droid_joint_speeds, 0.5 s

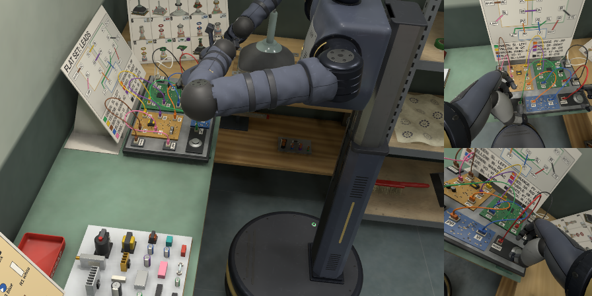R joints 39 81 -78 127 20 -44 79, 409 -306 869, 0 10 -99, 100 -2 0, 19, tips 15 23 124, 15 71 125, 6 43 74, -10 41 66, -22 39 59. L joints 83 21 -100 119 -133 71 -47, 427 -71 979, -15 -52 -84, -93 -21 29, 25, tips 16 -19 106, 16 -74 108, 7 -43 74, -10 -40 66, -22 -39 60. Torso joints 755. Base. Camera 308 1279 1899, 1 -76 -65, -99 -8 7

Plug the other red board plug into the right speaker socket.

[0.25, 0.77, 0.12, 0.37, 0.93, 0.39, -0.54, 0.81, 0.000, 0.000, 0.000, 0.000, 0.000, 0.000, 0.000, 0.000, 0.000, 0.000, 0.000, 0.000, 0.000, 0.000, 0.000, 0.09, 0.33, 0.03, 0.27, 0.09, -0.01, -0.09, 0.75, 0.000, 0.000, 0.000, 0.000, 0.000, 0.000, 0.000, 0.000, 0.000, 0.000, 0.000, 0.000, 0.000, 0.000, 0.000, 0.002, 0.000, 0.000, 0.000]
